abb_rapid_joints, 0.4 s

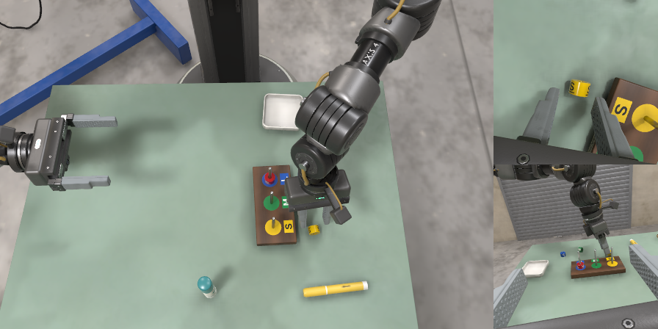R joints 50 56 -47 87 -45 51 -138, 556 -255 206, 10 99 -7, 99 -9 9, 110. L joints 85 6 -98 55 -71 -11 -41, 683 102 34, 26 0 -97, 0 -100 0, 36. Torso joints 701. Camera 933 -39 879, -42 3 -91, 14 99 -4
T_ROB_R: MoveAbsJ [49.7,55.8,-47.1,86.7,-44.6,51.2,-138.2], vmax, fine, tool0;
T_ROB_R: g_MoveTo 110.0;
T_ROB_L: MoveAbsJ [85.1,5.5,-97.5,54.9,-70.9,-11.0,-40.9], vmax, fine, tool0;
T_ROB_L: g_MoveTo 36.0;
Set_torso [701.1];

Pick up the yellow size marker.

T_ROB_L: MoveAbsJ [83.8,4.3,-98.4,52.0,-69.3,-10.8,-42.3], vmax, fine, tool0;
